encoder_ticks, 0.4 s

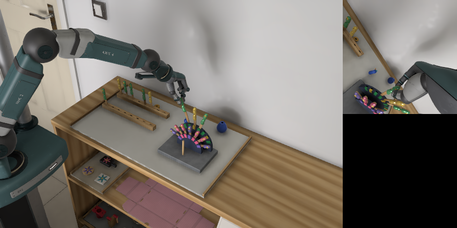R joints -63 29 90 20 -33, 360 575 219, 36 -3 -93, 2 100 -2, 1, tips 15 34 124, 16 56 125, 7 43 73. Torso joints 596. Base. Camera 1011 -406 1075, -46 64 -62, 82 58 0
1331,2374,3074,2281,1672,1,15,34,124,16,56,125,7,43,73,596,0,0,2048

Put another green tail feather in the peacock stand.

1334,2378,3071,2279,1670,0,15,35,124,16,55,125,7,43,72,596,0,0,2048
